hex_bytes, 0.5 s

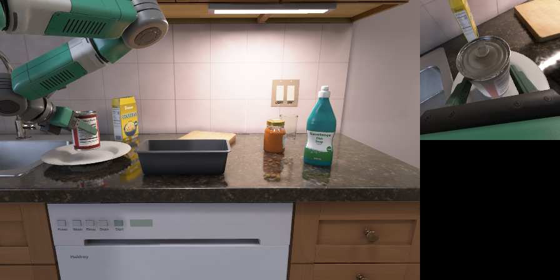R -387 160 761, 32 53 79, 93 0 -38, 75. Camera 256, 0 25 97, 100 0 0

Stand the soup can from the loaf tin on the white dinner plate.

79F7FB83E80080080069D
